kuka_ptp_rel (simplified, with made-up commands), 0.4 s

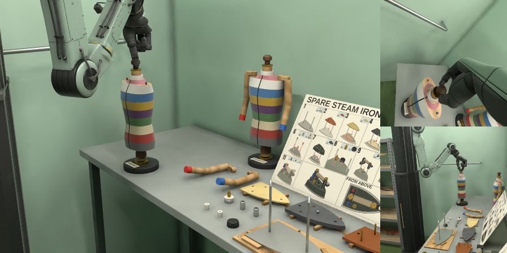R joints -46 0 137 12 -102 -15, 322 336 376, 1 -1 -100, 40 92 0, 11, tips 11 34 148, 27 74 150, 8 54 85, -14 50 75. Torso joints 825. Base. Camera 43 -1259 598, 27 93 -27, 96 -28 -2

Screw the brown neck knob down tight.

PTP_REL {A1 -0.10, A2 -0.01, A3 0.02, A4 -0.08, A5 0.01, A6 0.05}
GRIP(14.4)
SET_thumb({thumb_x -0.3, thumb_y -14.7, thumb_z 2.4})
SET_index({index_x -3.5, index_y 14.3, index_z 3.3})
